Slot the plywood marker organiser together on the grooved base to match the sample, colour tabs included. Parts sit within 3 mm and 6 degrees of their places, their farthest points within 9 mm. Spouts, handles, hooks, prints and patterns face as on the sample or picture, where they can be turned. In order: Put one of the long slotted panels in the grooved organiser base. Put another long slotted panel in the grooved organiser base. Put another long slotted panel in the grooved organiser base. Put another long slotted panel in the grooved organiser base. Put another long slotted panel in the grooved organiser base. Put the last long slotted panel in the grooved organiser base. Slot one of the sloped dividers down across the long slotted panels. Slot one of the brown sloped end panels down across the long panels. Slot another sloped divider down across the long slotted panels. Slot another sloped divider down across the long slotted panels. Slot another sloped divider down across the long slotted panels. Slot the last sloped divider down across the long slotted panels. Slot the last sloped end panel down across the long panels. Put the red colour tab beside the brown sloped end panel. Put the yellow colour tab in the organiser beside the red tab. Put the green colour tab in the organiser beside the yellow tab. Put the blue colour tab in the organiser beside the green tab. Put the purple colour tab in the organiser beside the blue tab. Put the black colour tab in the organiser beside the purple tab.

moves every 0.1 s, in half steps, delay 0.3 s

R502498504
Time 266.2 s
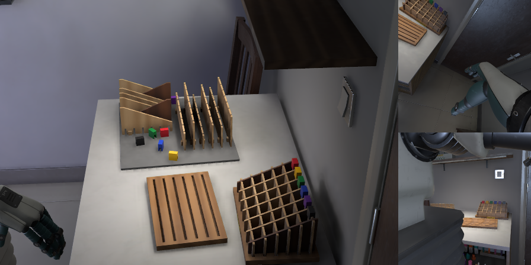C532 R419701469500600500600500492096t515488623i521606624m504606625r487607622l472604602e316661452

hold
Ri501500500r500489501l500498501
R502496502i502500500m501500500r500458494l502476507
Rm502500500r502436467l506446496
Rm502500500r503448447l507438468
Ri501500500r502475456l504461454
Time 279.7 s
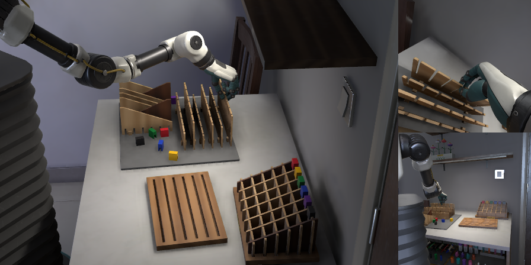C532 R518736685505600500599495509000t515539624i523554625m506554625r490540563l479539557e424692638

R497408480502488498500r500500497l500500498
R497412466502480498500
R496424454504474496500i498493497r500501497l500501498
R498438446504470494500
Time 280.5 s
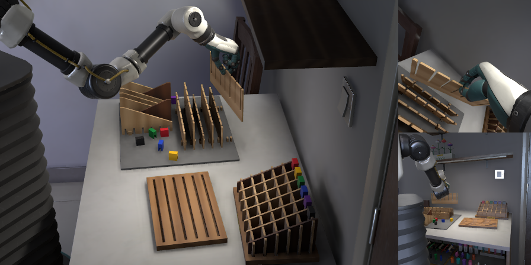C532 R518708672509599505594490533000t515539624i523553625m507554625r490541557l478541552e431692617

R495472466504480498500r499502499
R497482482
R498492494502496500500
hold
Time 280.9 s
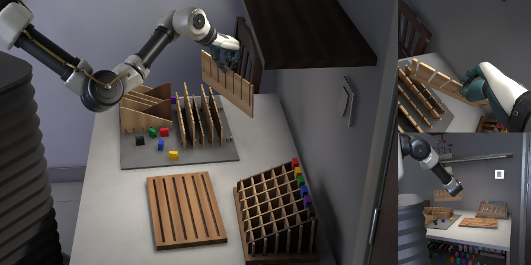C532 R518702663510599509585486551000t515539624i523553625m507554625r490542556l478542551e435686597

hold
hold
hold
B499500496
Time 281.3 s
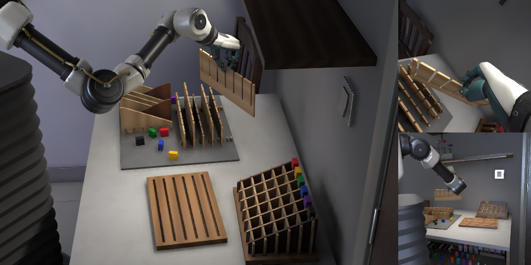C532 R518701662510599510584486552000t515539624i523553625m507554625r490543556l478542551e436685594

B497500485
B494501469
B492502454
B489503442
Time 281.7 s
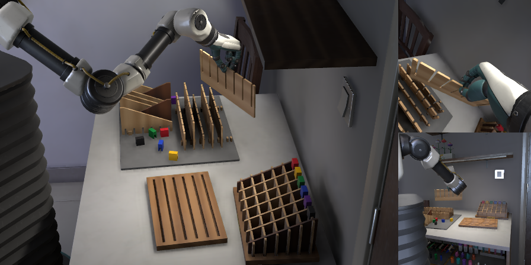C532 R519702659510599510585486551000t515539624i523553625m507554625r490543556l478542551e435685592

B488504433
B487504429
B487504428
R498496504 B488503433
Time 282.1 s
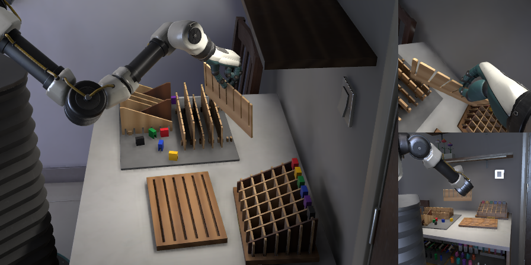C532 R516701626512599509592486536000t515539624i523553625m507554625r490543556l478542551e423684573

B489503441
B491502453
B494502469
B498501485
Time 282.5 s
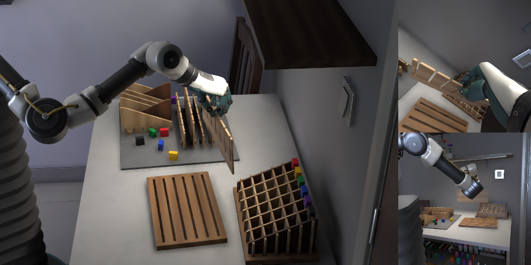C532 R507701587513599506597486517000t515539624i523553625m507554625r490543556l478542551e405685554

hold
hold
hold
hold
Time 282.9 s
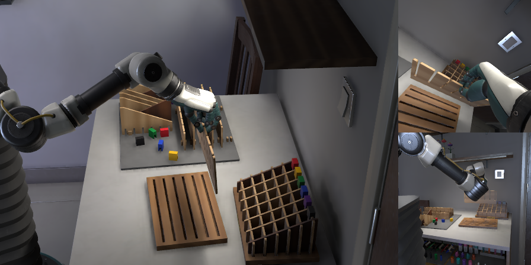C532 R502701576514599506598486512000t515539624i523553625m507554625r490543556l478542551e399685549

hold
R496520502498502496500
R498550504498504494500
R498580506
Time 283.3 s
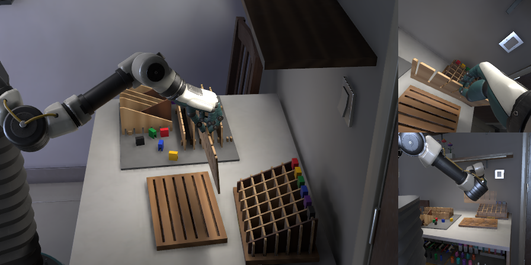C532 R503701577513599505598486512000t515539624i523553625m507554625r490543556l478542551e399685550

R500590504
R498600502
R498592500
R498570500
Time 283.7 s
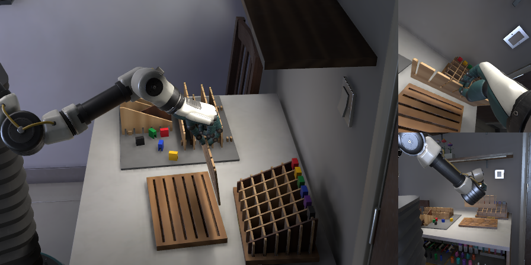C532 R503717577516599504598484510000t515539624i523553625m507554625r490543556l478542551e395691554

R498546500
R496520502
R496504502
hold
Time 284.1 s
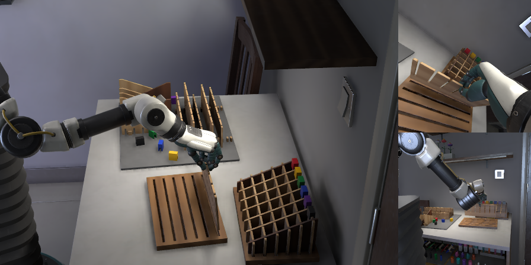C532 R503733577516599504598484510000t515539624i523553625m507554625r490543556l478542551e393696558

hold
R498494500
Ri499494498
hold
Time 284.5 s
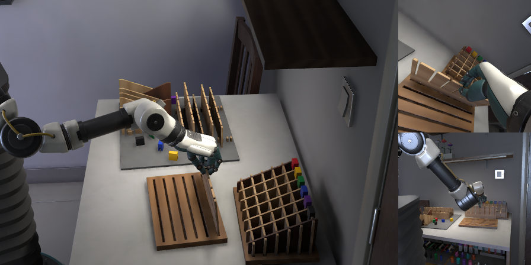C532 R503734577516599504598484510000t515539624i523553625m507554625r490543556l478542551e392696559

hold
R498500502
R496502502
R496504502
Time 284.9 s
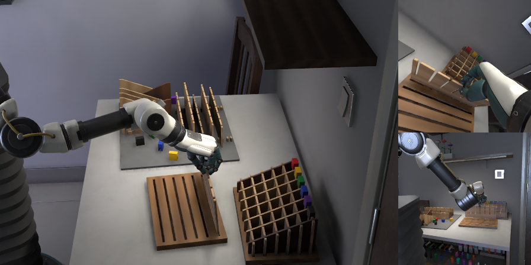C532 R503734577516599504598484510000t515539624i524553625m507554625r490543556l478542551e392696559

R496502502
R498502502
R498502500
hold
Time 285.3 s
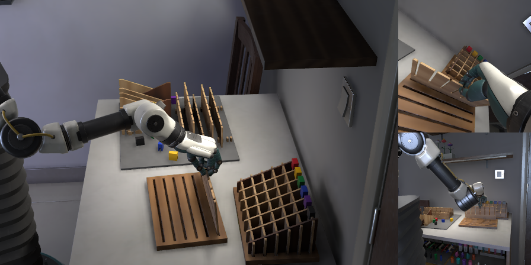C532 R503735577516599504598484510000t515539624i524553625m507554625r490543556l478542551e392697559

hold
hold
hold
hold
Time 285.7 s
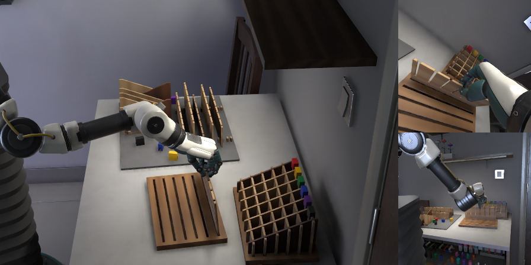C532 R503736577516599504598484510000t515539624i524553625m507554625r490543556l478542551e392697559

hold
hold
R498498502
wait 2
R500504496504500494500t502520491i498491496m498489494
R502510492507500488500t503522491i498490496m498488494
R500512492507500486500i497489496
R496514496505502486500t503522491
R494518500501502484500
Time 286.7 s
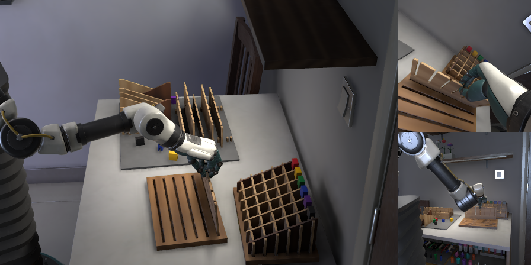C532 R504737577520598506597479510000t515540623i524553625m506554625r490543556l478542551e391697558

R494520504499502484500
R494524506497502484500t503520491i497487494m500486493
R496524508495502484500
R496526508496500490500
